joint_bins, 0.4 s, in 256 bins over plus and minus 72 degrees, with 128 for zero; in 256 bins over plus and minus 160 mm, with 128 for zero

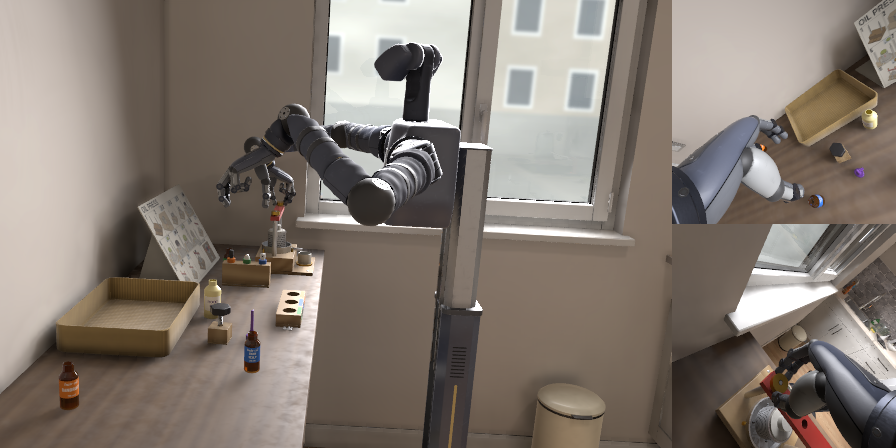R joints 91 65 -102 74 86 -116 168, 436 -538 217, 0 1 -100, -94 -34 0, 23, tips 13 26 124, 25 65 125, 6 64 125, -10 43 56, -22 42 51. L joints 67 69 -42 127 69 -93 49, 468 291 375, 0 0 -100, -100 0 0, 73, tips 15 -3 125, 24 -91 126, 7 -91 125, -10 -40 66, -22 -39 59. Torso joints 831. Base. Camera 299 1838 682, -3 -98 -22, -100 1 6

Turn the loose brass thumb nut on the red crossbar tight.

128 128 128 128 128 128 129 96 128 124 128 128 134 128 129 136 128 128 126 131 128 127 130 128 128 128 128 128 128 128 195 128 128 128 128 128 128 128 128 128 128 128 128 128 128 128 128 128 128 128
